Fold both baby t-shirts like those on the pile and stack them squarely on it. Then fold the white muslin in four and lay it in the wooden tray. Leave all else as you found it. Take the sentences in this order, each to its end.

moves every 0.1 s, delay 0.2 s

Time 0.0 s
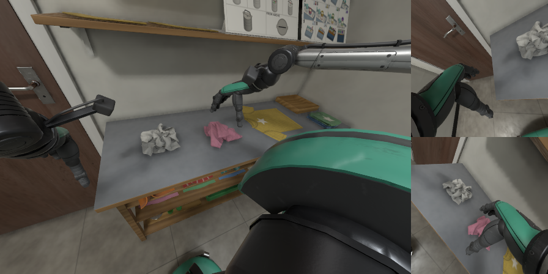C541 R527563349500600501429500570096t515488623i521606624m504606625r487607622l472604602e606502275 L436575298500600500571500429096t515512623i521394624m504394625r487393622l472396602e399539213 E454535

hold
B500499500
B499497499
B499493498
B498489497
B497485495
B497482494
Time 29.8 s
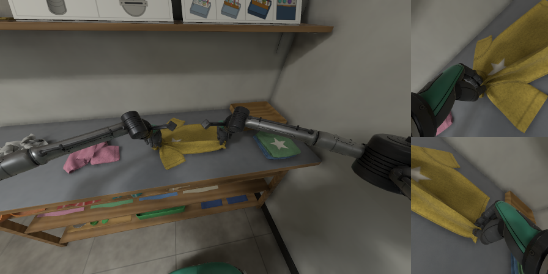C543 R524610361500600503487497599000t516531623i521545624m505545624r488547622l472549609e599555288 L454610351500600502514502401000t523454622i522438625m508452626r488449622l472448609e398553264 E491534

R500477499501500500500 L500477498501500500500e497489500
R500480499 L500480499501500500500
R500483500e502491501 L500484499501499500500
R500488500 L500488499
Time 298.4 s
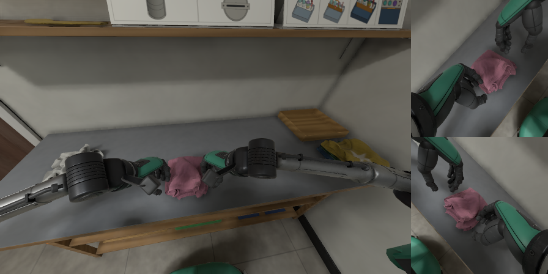C543 R510601307488599493450500587029t515525624i521569625m504569625r488570621l472571609e612558275 L472601301515599496474500403030t515475624i521431626m504431625r487430621l472429609e383562237 E491534

R504492519 L490491517
R504494518 L490493516
R504495516 L492495514
R503496512 L494497511
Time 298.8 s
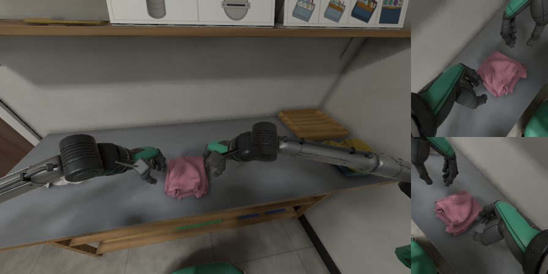C543 R511597315488599493450500587029t515525624i521569625m504569625r488570621l472571609e613555275 L467597308514599496474500403030t515475624i521431626m504431625r487430621l472429609e383559238 E491534

R502497508 L496498508
R501499505 L498498504
L499499502
hold
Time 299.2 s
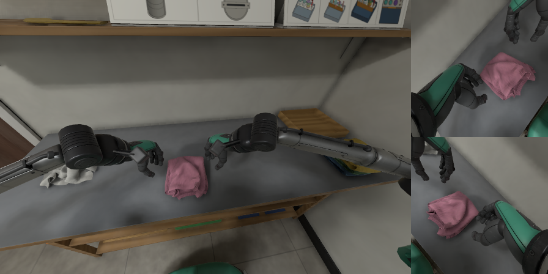C543 R512596319488599493450500587029t515525624i521569625m504569625r488570621l472571609e612555276 L465596311514599496474500403030t515475624i521431626m504431625r487430621l472429609e383559239 E491534

hold
R497500503499500499500t500497500i500503500m500503500r500503500l500504500 L501500503t500503500i500497499m500497500r500497500l500497500
R495501508t500492500i500508500m500508500r500508500l500508500 L502501509499500500500t500508500i500492499m500492500r500492500l500492500
R492502513498499500500l500508500 L503502515498500500500
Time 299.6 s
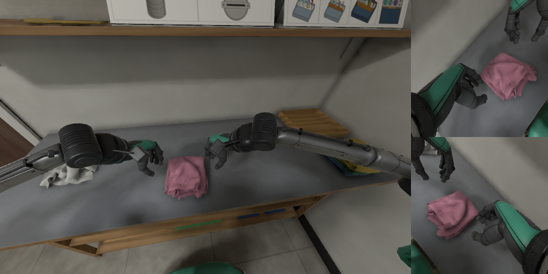C543 R512596320488599493450501587030t515524624i521569625m504569625r488570621l472572609e611555277 L465596312514599496474500403030t515476624i521431626m504430625r487430621l472428609e383559240 E491534

R490503516498499500500 L504503519498500500500
R488504520498500499500 L505505523497501500500
R486506522497500499500 L506506525497501500500l500499500
R486507521497500499500 L505507524498500499500
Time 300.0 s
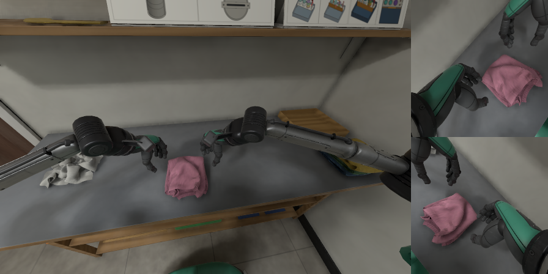C543 R508597326489599489450504586045t515517624i521577625m504577625r488577621l472579609e606557282 L467598320514599492473496404045t515483624i521423625m504423625r487423621l472421609e388562246 E491534

R488508518498500499500 L505508521498500499500
R490508514498500499500 L505508517498500500500
R491509511 L505508514498500501500
R493510508499500499500 L504510511
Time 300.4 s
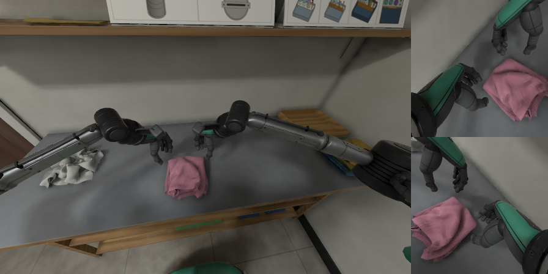C543 R503601334491598485450509586045t515517624i521577625m504577625r488578621l472580609e598560287 L469601329514598488473492404045t515483624i521423625m504423625r487422621l472420609e393564253 E491534

R494511506499500499500 L504511508499500500500
R494512505499500500500 L504512506499500500500
R495513504499501500500e494502503 L504513506499500500500e505501505
R496514504 L503515505499500500500
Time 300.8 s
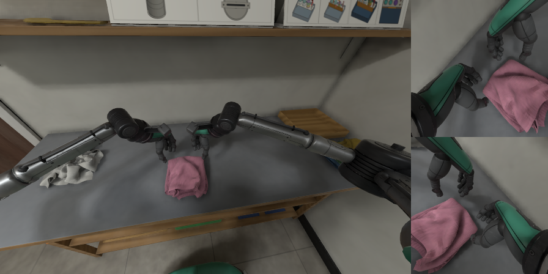C543 R500606337492598483450511586045t515517624i521577625m504577625r488578621l472580609e594562289 L471606333514598486473490404045t515483624i521423625m504423625r487422621l472420609e397566257 E491534

R496515504499500499500 L502515504
R497515501 L502514503
R498511501 L502512502500500501500
R500508501 L501510500
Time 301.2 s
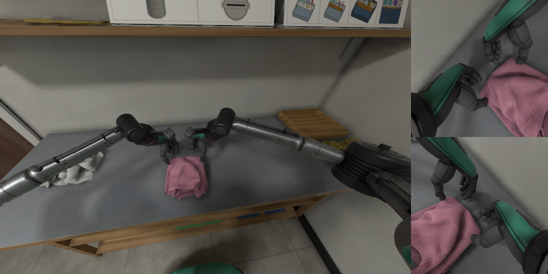C543 R498612338493598481450513586045t515517624i521577625m504577625r488578621l472580609e591563290 L472612335514598485473489404045t515483624i521423625m504423625r487422621l472420609e399568258 E491534

R500507500 L501507500
L500503500
hold
hold
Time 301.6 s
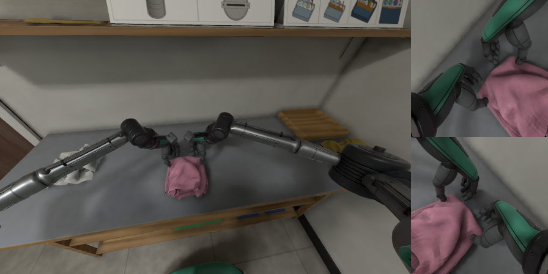C543 R498615339493598481450513586045t515517624i521577625m504577625r488578621l472580609e591565290 L473616335513598484473488404045t515483624i521423625m504423625r487422621l472420609e400569258 E491534

hold
R500502499 L500502499
R500504499501500501500 L501504499500500499500
R500505499 L501505499
R501505499501501501500 L500505499
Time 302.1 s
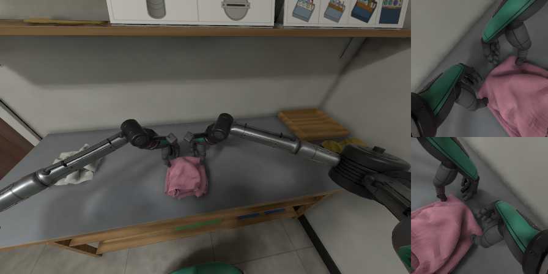C543 R498616338492598482450512586045t515517624i521577625m504577625r488578621l472580609e591565289 L473616335514598484473489404045t515483624i521423625m504423625r487422621l472420609e400569258 E491534

hold
hold
R500500500
hold
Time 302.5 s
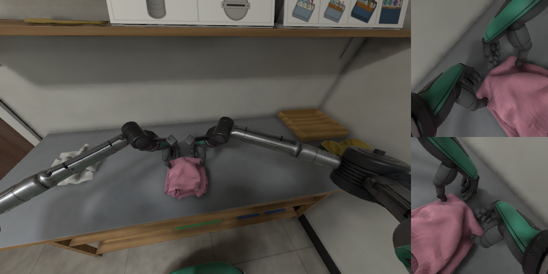C543 R498618338491598483450511586046t515516624i521577625m504577625r488578621l472580609e591566289 L473617335514598485473489404046t515484625i521423625m504423625r487422621l472420609e400570257 E491534

Rt500499500 Lt500501501
hold
hold
R500501500
Rt499499500 Lm500499501
hold
Rt499500501
Lt500499499
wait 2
R500501500 L500502500m500499500
hold
